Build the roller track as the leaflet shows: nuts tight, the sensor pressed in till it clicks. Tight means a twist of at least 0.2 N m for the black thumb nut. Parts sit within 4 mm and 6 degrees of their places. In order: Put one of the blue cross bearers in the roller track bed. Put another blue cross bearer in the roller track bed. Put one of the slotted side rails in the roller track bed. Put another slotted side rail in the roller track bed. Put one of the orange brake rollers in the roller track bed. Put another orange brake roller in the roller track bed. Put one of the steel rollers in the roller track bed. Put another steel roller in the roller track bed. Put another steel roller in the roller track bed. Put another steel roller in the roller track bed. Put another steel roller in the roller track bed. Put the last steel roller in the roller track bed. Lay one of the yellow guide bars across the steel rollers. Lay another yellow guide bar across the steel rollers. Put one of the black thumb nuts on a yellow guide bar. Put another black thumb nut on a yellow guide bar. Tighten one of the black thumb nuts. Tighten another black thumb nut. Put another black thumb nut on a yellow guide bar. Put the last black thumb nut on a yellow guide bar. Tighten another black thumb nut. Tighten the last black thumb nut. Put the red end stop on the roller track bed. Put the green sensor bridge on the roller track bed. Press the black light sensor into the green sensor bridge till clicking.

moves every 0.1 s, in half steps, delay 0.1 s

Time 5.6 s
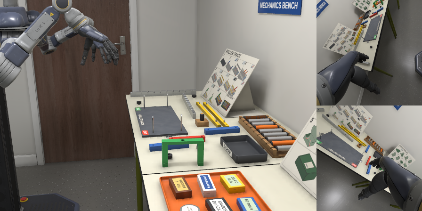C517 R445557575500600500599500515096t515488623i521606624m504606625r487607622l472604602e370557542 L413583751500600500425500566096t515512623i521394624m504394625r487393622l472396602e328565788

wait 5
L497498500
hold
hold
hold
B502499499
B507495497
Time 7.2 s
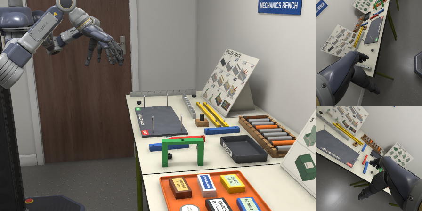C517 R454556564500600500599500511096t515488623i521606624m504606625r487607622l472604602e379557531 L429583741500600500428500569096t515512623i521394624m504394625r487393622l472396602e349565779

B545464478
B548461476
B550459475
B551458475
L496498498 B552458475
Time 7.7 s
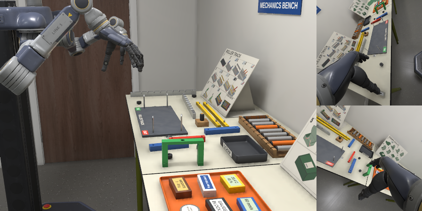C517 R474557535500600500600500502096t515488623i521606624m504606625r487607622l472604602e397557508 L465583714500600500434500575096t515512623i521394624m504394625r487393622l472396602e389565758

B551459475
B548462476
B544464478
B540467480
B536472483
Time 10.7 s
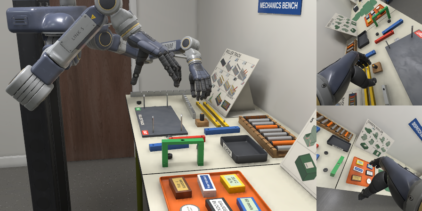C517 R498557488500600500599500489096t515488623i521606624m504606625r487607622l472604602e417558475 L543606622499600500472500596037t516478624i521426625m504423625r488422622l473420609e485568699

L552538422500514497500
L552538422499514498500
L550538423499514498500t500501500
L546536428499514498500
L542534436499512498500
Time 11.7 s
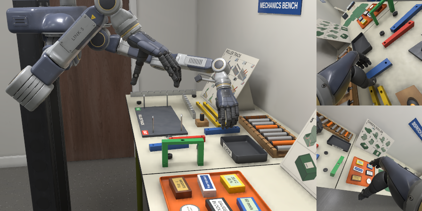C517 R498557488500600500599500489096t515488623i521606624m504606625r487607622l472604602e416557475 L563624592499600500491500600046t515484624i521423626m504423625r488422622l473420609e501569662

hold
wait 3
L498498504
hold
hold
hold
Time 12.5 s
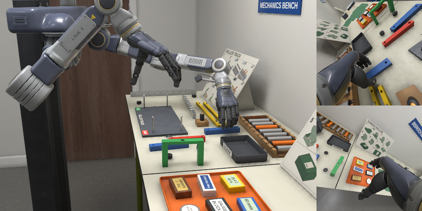C517 R498557488500600500599500489096t515488623i521606624m504606625r487607622l472604602e416558475 L563623592500600500491500600046t515484624i521423626m504423625r488422622l473420609e501569663

L496508501t500495500i500505500m500505500r500505500l500505500e500498497
L493520500e499502498
L496522501t500495500i500506500m500505500r500505500l500505500
L498518501500498500500t500496500i500506500m500505500r500505500l500505500
L497510502t500496500i500506500m500505500r500505500l500505500
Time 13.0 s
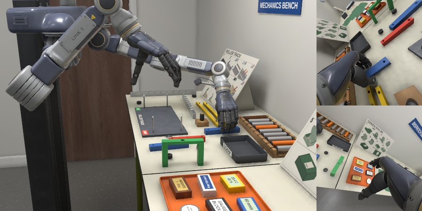C517 R498557488500600500599500489096t515488623i521606624m504606625r487607622l472604602e416558475 L563628592500600500491500600034t515478624i521429626m504429625r488428622l472426609e501570662

Lt500496500i500506500m500505500r500505500l500505500
Lt500496500i500506500m500505500r500505500l500505500
Lt500495500i500506500m500505500r500505500l500505500
Lt500495500i500506500m500505500r500505500l500505500
Lt499500500i500501500m500505500r500505500l500505500
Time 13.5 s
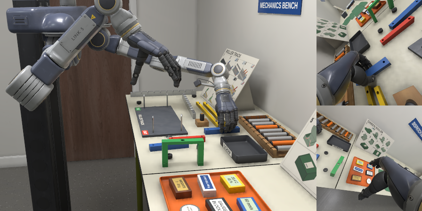C517 R498557488500600500599500489096t515488623i521606624m504606625r487607622l472604602e416557475 L562628592500600500490500600023t515474625i521436626m504436626r488436622l472434609e501570662

Lt500495499i500505499m500501500r500507500l500507500
Lt501486496i500508497m500502498
Lt502477493i499512496m500503498r500503499
Lt502475492i499513496m500505498r500504498
Ll500501500
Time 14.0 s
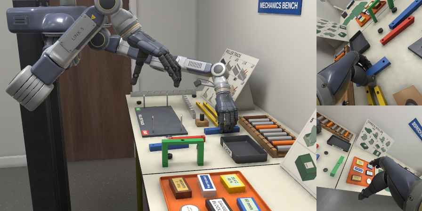C517 R498557488500600500599500489096t515488623i521606624m504606625r487607622l472604602e416557475 L563628592500600500490500600020t516473624i521437626m504438625r487440622l472441609e501570662

Lt501477493i500514495
L498496501
L492484499
L481472492
L460464480
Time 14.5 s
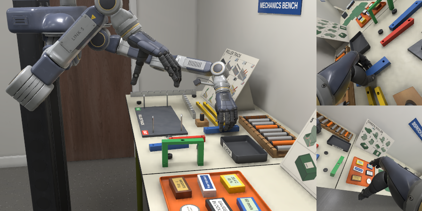C517 R498557488500600500599500489096t515488623i521606624m504606625r487607622l472604602e416557475 L561626591500600500490500600020t516473624i521437626m504438625r487440622l472442609e501569664

L436462468
L424462462500502500500
L420462460e497492520
L416462468e498488524
L411460481e496490528
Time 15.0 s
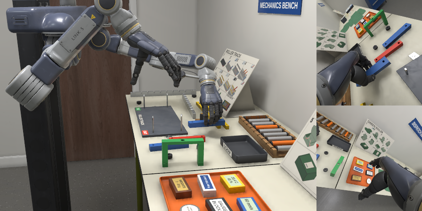C517 R498557488500600501599500489096t515488623i521606624m504606625r487607622l472604602e416557475 L541615580500600500491500600020t516473624i521437626m504438625r487440622l472442609e499568672

L410460500e492494536
L412460516500502500500t500477493e488494544
L414462532e484492549
L417464539e479494553
L423476540500502503500e477500547
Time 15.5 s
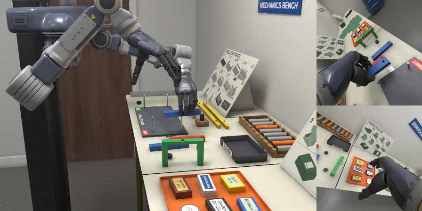C517 R498557488500600500599500489096t515488623i521606624m504606625r487607622l472604602e416557475 L517605585501600500492500600020t516473624i521437626m504438625r487440622l472442609e495566685

L432488536
L455504523
L481518512
L494514505
hold
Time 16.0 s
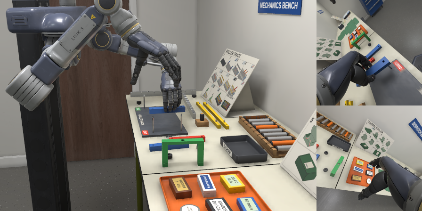C517 R498557488500600500599500489096t515488623i521606624m504606625r487607622l472604602e417557475 L507606590500600500492500600020t516473624i521437626m504438625r487440622l472442609e491569691

hold
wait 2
L498502501499502498500t499477493r501504498
L499506498499504498500
L499506498
L499504498499502498500
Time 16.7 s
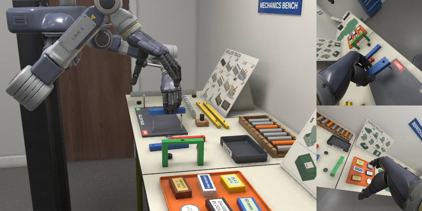C517 R498557488500600500599500489096t515488623i521606624m504606625r487607622l472604602e417557475 L507607590500600500494500600020t515473624i521437626m504438625r487440622l472442609e491569691

hold
L498502501
L498504501
L497504502
L497504502
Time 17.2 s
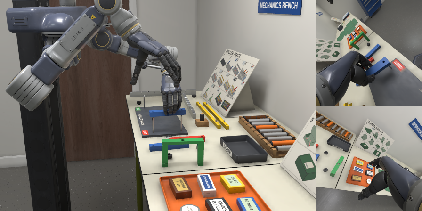C517 R498557488500600500599500489096t515488623i521606624m504606625r487607622l472604602e417558475 L507608589501600499495501600020t515473624i521437626m504438625r487440622l472442609e490570690

L498504501
hold
hold
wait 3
L497514502
L497532502
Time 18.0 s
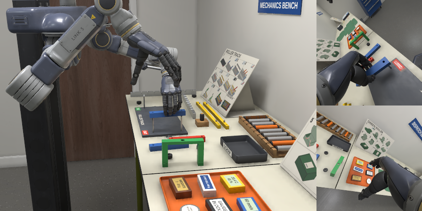C517 R498557488500600500599500489096t515488623i521606624m504606625r487607622l472604602e417557475 L507609589501600499495501600020t515473625i521437626m504438625r487440621l472442609e490571690

L500542503501500502500e492516499
L500548503i499513496r501502499e492516499
L500562503t502477493r500502500l501501500e487526500
L501564504501498502500e484528499
L500540500498498501500i500508498m500503499
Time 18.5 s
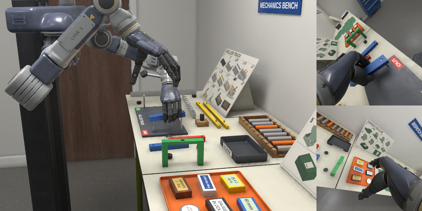C517 R498557488500600500599500489096t515488623i521606624m504606625r487607622l472604602e417558475 L507622590500600500495500600001t515461621i521447623m504442624r488442621l472442609e487577690

L497520500t501491497m500503499r500501500
L496510501t501492497i500506498r500501500l500501500
L497502502t501492497i499507498m500503500r500501500
Lt501491497i499508498r500501500
Lt500506504i500500501m500501502r500504501l499504500
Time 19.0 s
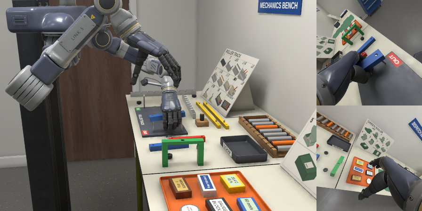C517 R498557488500600500599500489096t515488623i521606624m504606625r487607622l472604602e416557475 L507626589500600499494500600000t515456620i521447624m504446623r488443621l473443609e486578690

Lt500505504i500501501m500501502
Lt500503503i500502501m500502502r500504500l500503500
Lt500509501i500491500m500491500r500492500l500489500
Lt500516501i500486500m500484500r500483500l500482500
L498496501t500520500i500481500m500480500r500479500l500479500
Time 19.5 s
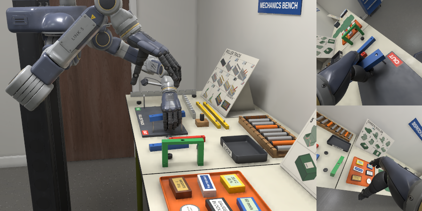C517 R498557488500600500599500489096t515488623i521606624m504606625r487607622l472604602e416557475 L507626589500600499494501600005t515464624i521445625m504443625r488443622l472441609e486578690

Li500483500m500485500r500486500l500487500
L498494501m500492500r500492500l500492500
L498492504i500495500
L498492504
L498490501
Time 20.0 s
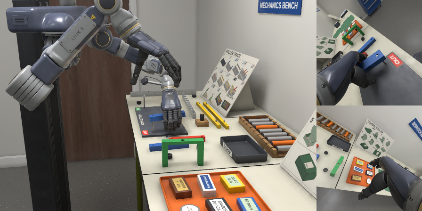C517 R498557488500600500599500489096t515488623i521606624m504606625r487607622l472604602e416557475 L507625590500600499494501600041t515481624i521425625m504425625r488424622l472423610e486578690

L498488501
L498486501
L500484503
L500480503
L497476502500498500500
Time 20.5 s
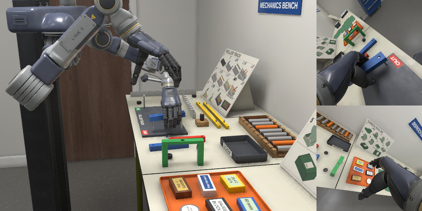C517 R498557488500600500599500489096t515488623i521606624m504606625r487607622l472604602e416557475 L507621590500600500494500600042t515482624i521425625m504425625r488424622l472423610e487576690

L497474502
L500474503
L500474503
L498476501
L498482501
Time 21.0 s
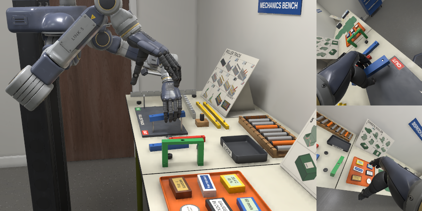C517 R498557488500600500599500489096t515488623i521606624m504606625r487607622l472604602e416557475 L507614590499600500493500600042t515482624i521425625m504425625r488424622l472423610e489573690

L500488503
hold
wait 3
L498498501t500497500i500502500m500501500r500502500l500501500
Lt500494500i500505500m500505500r500505500l500504500
Li500505500r500505500
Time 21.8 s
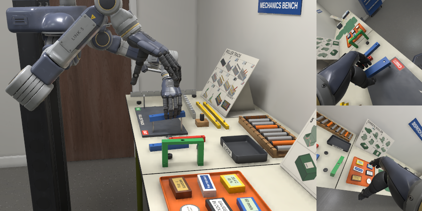C517 R498557488500600500599500489096t515488623i521606624m504606625r487607622l472604602e416557475 L507612590499600500493500600040t515481624i521426625m504425625r488425622l472423609e489573690

Lt500495500i500505500m500505500r500506500l500504500
Lt500496500i500505500m500505500r500506500l500505500
Lt500496500i500505500m500505500r500506500l500505500
Lt500496500i500506500m500505500r500506500l500505500
Lt500499500i500506500m500505500r500506500l500505500
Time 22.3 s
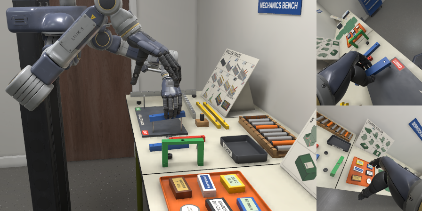C517 R498557488500600500599500489096t515488623i521606624m504606625r487607622l472604602e416557475 L507612590499600500493500600025t515474624i521434626m504434625r488434622l472431610e489573690

Lt500501500i500501500m500505500r500506500l500506500
Lm500505500r500506500l500506500
Lt500496499i500504499m500500499r500501499l500506500
Lt501485497i500509498m500502499r500503499
Lt502475493i499513496m500504498r500504499
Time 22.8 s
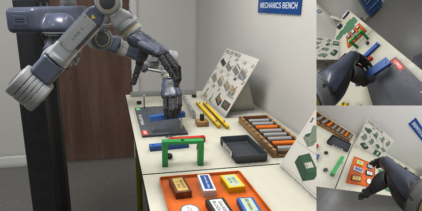C517 R498557488500600500599500489096t515488623i521606624m504606625r487607622l472604602e416557475 L507612590499600500493500600023t515475625i521436626m504437625r487439622l472439610e489573690

Lt503472490i499515495m500506497r501504499
Lt502473491r501505498
Lt502473491i500516495m501507497r501506498l500501500
Lr500505498
hold
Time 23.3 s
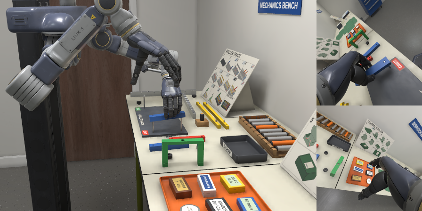C517 R498557488500600500599500489096t515488623i521606624m504606625r487607622l472604602e416557475 L507612590499600500493500600020t515473625i522437626m504438625r487439622l472441610e489573690

hold
L498498501500500503500
L500496503500500507500
L501494502500502510500e506492495
L501492502500502510500
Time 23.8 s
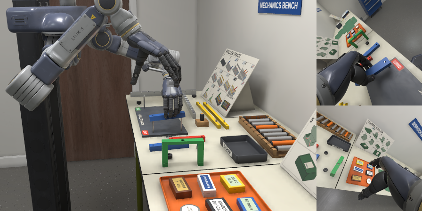C517 R498557488500600500599500489096t515488623i521606624m504606625r487607622l472604602e416557475 L507612590494600500494500600020t516473625i522437626m505438625r487439622l472441610e490572690

L500494503499500506500
hold
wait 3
L498500501
L500500500500500503500
L500502500
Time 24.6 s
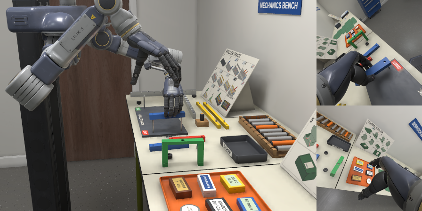C517 R498557488500600500599500489096t515488623i521606624m504606625r487607622l472604602e416557475 L507611590492600500494500600020t516473625i522437626m505438625r487439622l472441610e490572689

L498504501
L497508502
L497510502
hold
hold
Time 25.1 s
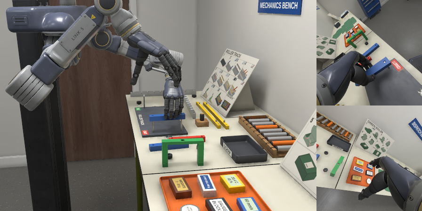C517 R498557488500600500599500489096t515488623i521606624m504606625r487607622l472604602e416557475 L507613590491600499494500600020t516473625i522437626m505438625r487439622l472441610e490573689

hold
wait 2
L498516501
L498534501i498517494m500506498r501505498
L500544503
L500546503e492518499
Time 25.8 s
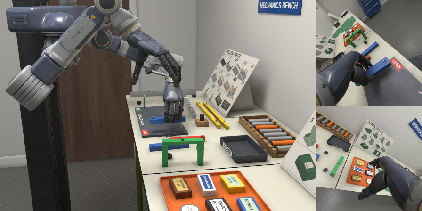C517 R498557488500600500599500489096t515488623i521606624m504606625r487607622l472604602e416557475 L507618589490600499494500600020t515473625i521437626m504438625r487440622l472441610e488576689

L498538501
L498524501
L497512502
hold
hold
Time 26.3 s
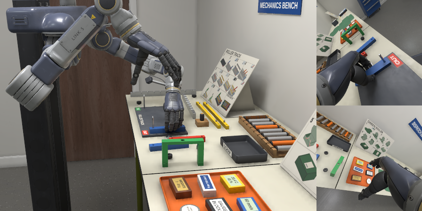C517 R498557488500600500599500489096t515488623i521606624m504606625r487607622l472604602e416557475 L507626590490600499494500600020t515473625i520437626m504438625r487440622l472441610e486579689

Lt501479494i500513496m500504499r501503499
Lt500493499i500504499m500501500r500501500
Lt500501500i500499500m500499500r500499500l500499500
Lt500502500i500498500m500498500r500498500l500497500
Lt500503500i500497500m500497500r500497500l500496500
Lt500504500i500496500m500496500r500496500l500495500
Lt500506500i500492500m500492500r500490500l500489500
Lt500503500i500494500
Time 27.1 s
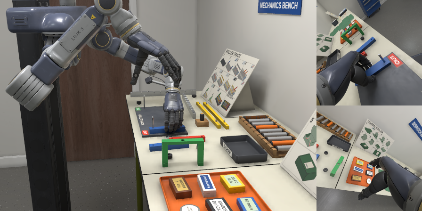C517 R498557488500600500599500489096t515488623i521606624m504606625r487607622l472604602e417557475 L507626590491600499494500600029t515477625i521432626m504433625r488435622l472437610e486579689

Ll500491500
Ll500495500
Lt500499500
hold
hold
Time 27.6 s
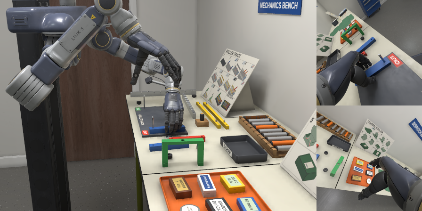C517 R498557488500600500599500489096t515488623i521606624m504606625r487607622l472604602e416557475 L507626590491600499494500600036t515479625i521427626m504428625r488428622l472425610e486579689

hold
L498482501t500505500i500495500m500495500r500495500l500495500
L500460500
L506438498
L516424491e529460489
L536428478500498497500e538452474
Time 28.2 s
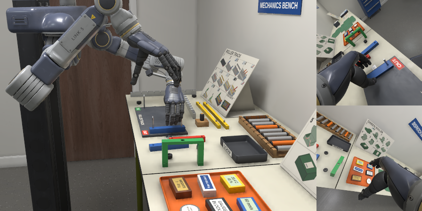C517 R498557488500600500599500489096t515488623i521606624m504606625r487607622l472604602e416557475 L509614588491600499494500600046t515484625i521422626m504423625r488423622l472421610e491573688

L558442467501496494500e541458457
L572470456501496494500e537472445
L577496453499496496500e530482440
L567522460499496496500
L553540471501496494500
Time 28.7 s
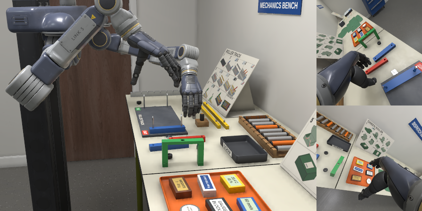C517 R498557487500600500599500489096t515488623i521606624m504606625r487607622l472604602e416557475 L528608577495600500491500600046t515484625i521422626m504423625r488423622l472420610e500566673

L529542486499496496500
L508534497
L500518503
L498506504
hold
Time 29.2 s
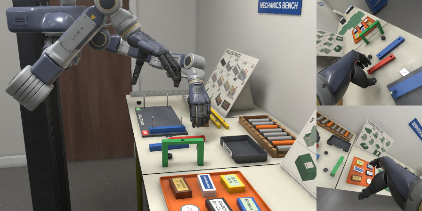C517 R498557488500600500599500489096t515488623i521606624m504606625r487607622l472604602e416557475 L533615575496600500489500599046t515484625i521422626m504423625r488423622l472420610e499569670

hold
hold
B499500500
B493496500
B481489500
B469482500
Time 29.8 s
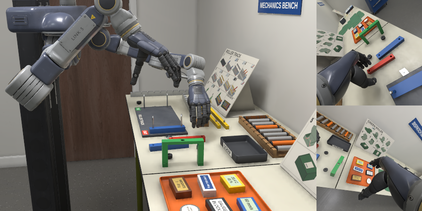C517 R497557487499600500599501489096t515488623i521606624m504606625r487607622l472604602e412557474 L531616574496600499489500599046t515484625i521422626m504423625r488423622l472420610e495569669

B459477500
B453474500
B451473500
B454475501
L504502502 B461479501
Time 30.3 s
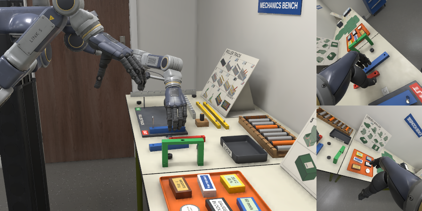C517 R469557476500600501599500489096t515488623i521606624m504606625r487607622l472604602e386557463 L504615563497600500489500599046t515484625i521422626m504423625r488423622l472420610e469569658

B472484500
B484491500
hold
hold
hold
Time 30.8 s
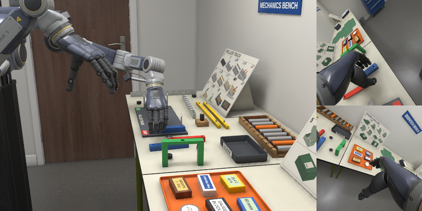C517 R459557471500600501599500489096t515488623i521606624m504606625r487607622l472604602e378557459 L493615559497600500489500599046t515484625i521422626m504423625r488423622l472420610e460569654

hold
hold
hold
hold
hold
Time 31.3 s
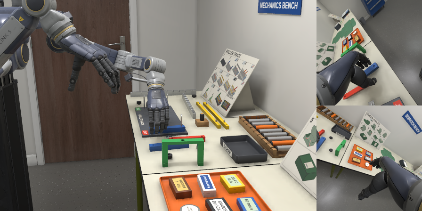C517 R459557471500600501599500489096t515488623i521606624m504606625r487607622l472604602e378557459 L493615558497600500489500599046t515484625i521422626m504423625r488423622l472420610e460569654

L516506495
R497498502 L535512487500498497500
L553520481499496496500
L562524476499494496500
L548528481
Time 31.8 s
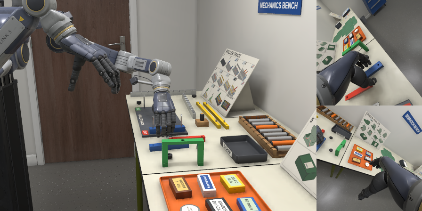C517 R459557472500600500599500489096t515488623i521606624m504606625r487607622l472604602e378557459 L503619555498600500487500599046t515484625i521422626m504423625r488423622l472420610e462570645

L528524491500498497500
L510514500
hold
hold
hold
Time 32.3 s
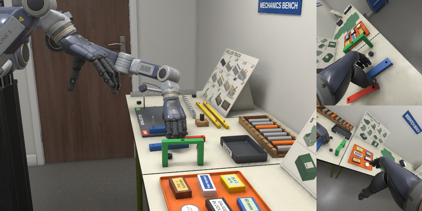C517 R459557472500600500599500489096t515488623i521606624m504606625r487607622l472604602e378557459 L509624553499600500485500599046t515484625i521422626m504423625r488423622l472420610e462570641

L498500501
hold
hold
hold
L494508499499500498500t500492500i500507500m500505500r500506500l500503500
L490518497
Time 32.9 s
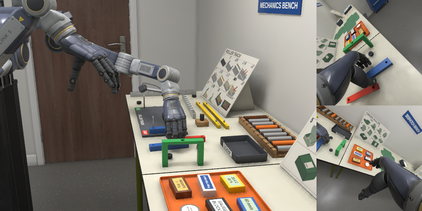C517 R459557472500600500599500489096t515488623i521606624m504606625r487607622l472604602e378557459 L509624553500600500485500599046t515484625i521422626m504423625r488423622l472421610e462571641

L493520500i500508500m500505500r500506500e499504496
L497516500t500494499i500508499m500505499r500506500l500503500
L498510501t500494500i500508500m500505500r500506500l500503500
Li500507500m500505500r500506500l500503500
L500498503t500501500i500501500m500504500r500506500l500504500
